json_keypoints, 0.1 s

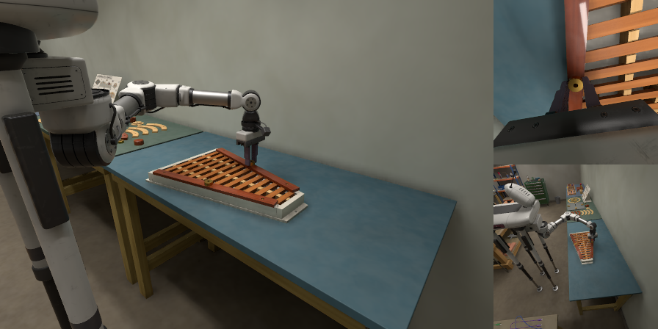R 777 -12 70, 0 0 -100, -100 -2 0, 26. Base. Camera 37 -654 468, 69 62 -39, 67 -75 -1
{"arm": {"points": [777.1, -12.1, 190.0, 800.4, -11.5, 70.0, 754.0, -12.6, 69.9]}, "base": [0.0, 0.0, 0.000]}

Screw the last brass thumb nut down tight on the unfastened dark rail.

{"arm": {"points": [777.5, -13.4, 190.0, 786.5, -18.1, 70.0, 768.9, -8.7, 69.9]}, "base": [0.0, 0.1, 0.000]}
